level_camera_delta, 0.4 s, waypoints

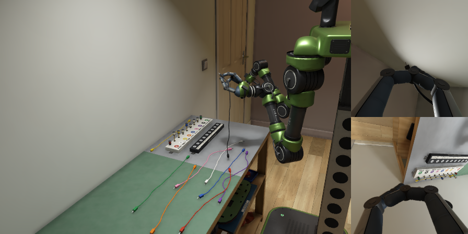R 423 618 1876, -61 79 -5, -23 -24 -94, 0, tips 0 -18 145, 12 -22 98, -12 20 147. L 227 378 1396, -81 -55 22, -57 63 -52, 0, tips 0 10 146, 12 21 97, -12 -10 144. Base. Camera 1624, -3 39 92, 100 7 0

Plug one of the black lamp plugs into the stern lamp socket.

R500500500500500500501t500500500i500500500m500500500 L484591536446493478500t500491496i500500500m500517492 B500500500
